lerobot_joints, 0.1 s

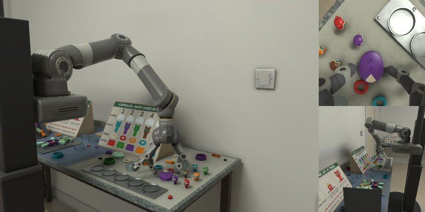R joints -15 72 -58 122 68 54 115, 373 -287 36, -13 -12 -98, -71 71 0, 65, tips 0 -46 176, 30 123 159, 0 43 178, -30 125 157. Torso joints 854. Base. Camera -376 -929 441, 73 67 -15, 67 -74 1
{"j1.pos": -15.4, "j2.pos": 72.2, "j3.pos": -58.3, "j4.pos": 121.5, "j5.pos": 67.7, "j6.pos": 53.6, "j7.pos": 115.1, "grip.pos": 43, "thumb_x.pos": 0.0, "thumb_y.pos": -45.6, "thumb_z.pos": 175.7, "index_x.pos": 30.3, "index_y.pos": 122.9, "index_z.pos": 158.6, "middle_x.pos": 0.0, "middle_y.pos": 43.0, "middle_z.pos": 178.2, "ring_x.pos": -30.3, "ring_y.pos": 124.5, "ring_z.pos": 157.2, "t1.pos": 854.0, "forward.pos": 0.0, "left.pos": 0.0, "turn_left.pos": 0.0}

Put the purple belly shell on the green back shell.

{"j1.pos": -15.0, "j2.pos": 73.0, "j3.pos": -57.4, "j4.pos": 121.1, "j5.pos": 69.2, "j6.pos": 53.1, "j7.pos": 114.6, "grip.pos": 43, "thumb_x.pos": 0.0, "thumb_y.pos": -46.0, "thumb_z.pos": 175.7, "index_x.pos": 30.3, "index_y.pos": 125.3, "index_z.pos": 156.3, "middle_x.pos": 0.0, "middle_y.pos": 43.1, "middle_z.pos": 178.1, "ring_x.pos": -30.3, "ring_y.pos": 124.3, "ring_z.pos": 157.3, "t1.pos": 854.0, "forward.pos": 0.0, "left.pos": 0.0, "turn_left.pos": 0.0}
